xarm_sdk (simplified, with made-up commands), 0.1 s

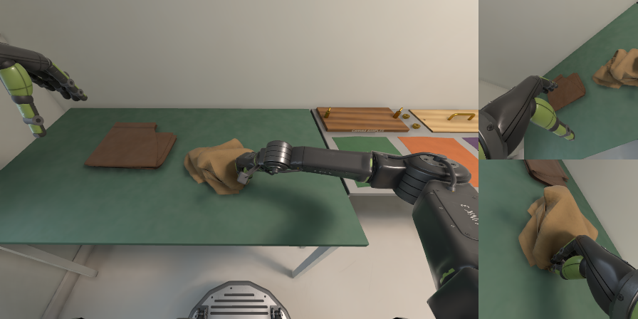R 485 -20 781, 0 0 -100, 77 64 0, 0, tips 17 40 125, 24 52 126, 3 50 125, -13 47 121, -27 49 109. L 401 341 1115, 0 0 -100, -100 0 0, 96, tips 15 12 123, 21 -106 124, 4 -106 125, -13 -107 122, -28 -104 102. Base. Head 0 48. Camera 99 1 1312, 67 0 -74, 0 -100 0
right.set_servo_cartesian([485.0, -19.8, 780.6, -179.9, 0.3, 129.6])
right.set_gripper_position(0)
right.move_thumb(16.9, 39.6, 125.5)
right.move_index(24.2, 52.3, 126.3)
right.move_middle(3.2, 50.1, 125.5)
right.move_ring(-12.7, 47.3, 121.3)
right.move_little(-27.2, 49.1, 109.0)
left.set_servo_cartesian([401.2, 341.2, 1114.9, 180.0, -0.2, -89.9])
left.set_gripper_position(850)
left.move_thumb(15.0, 12.0, 123.1)
left.move_index(21.1, -105.6, 124.2)
left.move_middle(4.0, -106.2, 125.3)
left.move_ring(-12.6, -106.9, 121.5)
left.move_little(-28.2, -104.4, 102.2)
base.move(0.0, 0.0, 0.0)
head.move(-0.1, 48.1)

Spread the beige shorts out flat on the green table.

right.set_servo_cartesian([483.6, -20.0, 777.6, -179.7, 0.2, 129.6])
right.move_thumb(18.8, 74.8, 108.4)
right.move_index(18.8, 33.6, 117.6)
right.move_middle(4.6, 41.5, 120.7)
right.move_ring(-12.7, 47.4, 121.6)
right.move_little(-27.5, 49.3, 109.0)
left.set_servo_cartesian([401.7, 341.3, 1114.7, 180.0, -0.1, -89.9])
